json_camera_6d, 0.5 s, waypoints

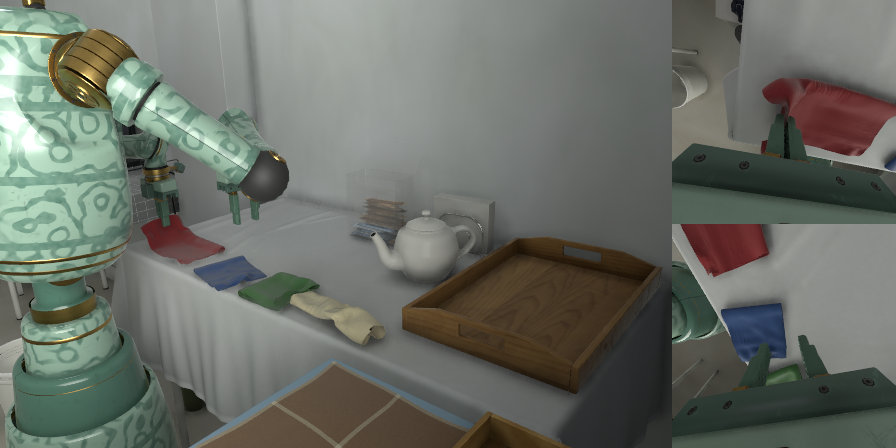R -214 -17 1281, 3 95 31, 75 -23 62, 40. L -471 -7 1483, 5 95 31, 75 17 -64, 3. Base. Camera 495, -5 -95 -31
{"right": {"position": [-0.214, -0.017, 1.281], "rotation": [-0.658, -0.214, 0.722, 0.752, -0.231, 0.617], "gripper": 0.040}, "left": {"position": [-0.471, -0.007, 1.483], "rotation": [0.661, -0.270, 0.700, 0.748, 0.171, -0.641], "gripper": 0.003}, "base": [0.000, 0.000, 0.000]}

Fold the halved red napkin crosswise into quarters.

{"right": {"position": [-0.214, -0.017, 1.281], "rotation": [-0.658, -0.215, 0.722, 0.752, -0.231, 0.617], "gripper": 0.040}, "left": {"position": [-0.446, -0.018, 1.454], "rotation": [0.662, -0.269, 0.700, 0.750, 0.242, -0.616], "gripper": 0.006}, "base": [0.000, 0.000, 0.000]}
